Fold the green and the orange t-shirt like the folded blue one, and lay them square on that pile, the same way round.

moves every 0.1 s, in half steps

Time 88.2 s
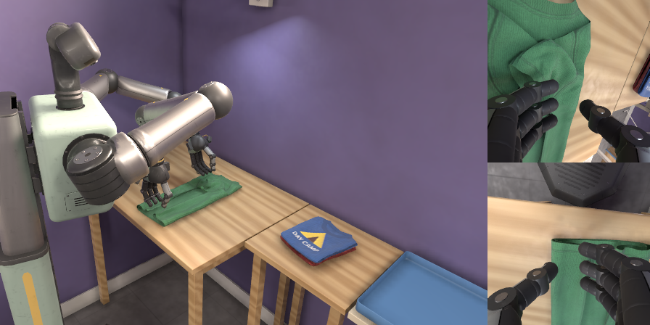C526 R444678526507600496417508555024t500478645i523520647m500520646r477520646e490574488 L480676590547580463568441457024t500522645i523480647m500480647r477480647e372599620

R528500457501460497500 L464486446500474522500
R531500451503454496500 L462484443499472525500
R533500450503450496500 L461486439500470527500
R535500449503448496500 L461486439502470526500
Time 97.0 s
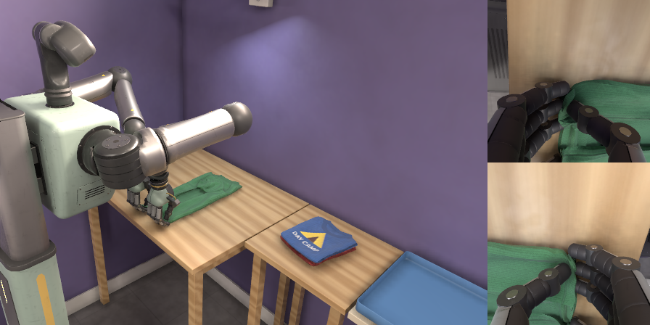C526 R447697528507599512439513422001t500494641i523509645m500513645r477508644e505592505 L424696546511599509564486576001t500506642i523493644m500488645r477493644e392592600

hold
hold
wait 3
R503498501 L501500502
R504492503 L502492504500500500500
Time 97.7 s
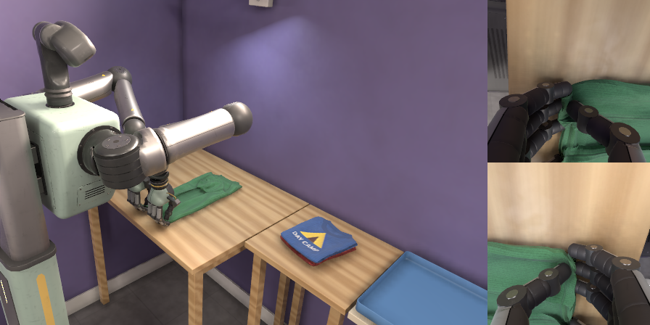C526 R448696528507599512439513422002t500494641i523508645m500513646r477507644e505592505 L424696547511599509564486576001t500506642i523494644m500488646r477494644e391592600

R504480504501502502500i500498499 L504482503t500494498
R503468505502502504500m500493498 L504468503497500499500r500502500
R504460503 L504460503i500501500m500508497
R504458504499500503500 L504458504496500500500
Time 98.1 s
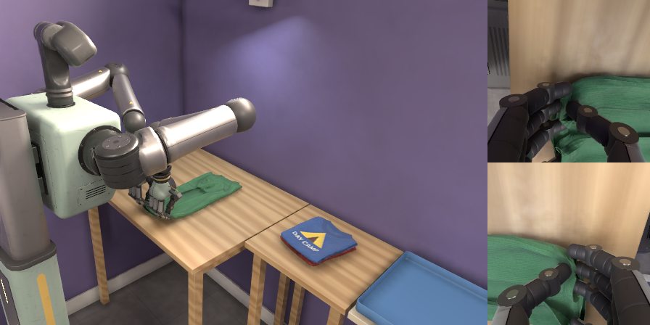C526 R449689529505599512438513423001t500494642i523508644m500513646r477507644e507588501 L425689548511599507564488576001t500506642i523494644m500487647r477495644e388588601

R505458506497502504500t500505498r500499500 L506458508t500494497
R507460510500502504500 L507460510496500500500i500501500m500509497r500501500
R508460512500500504500e511470472 L509460509e473470504
R510460511500500504500 L511460513497500499500
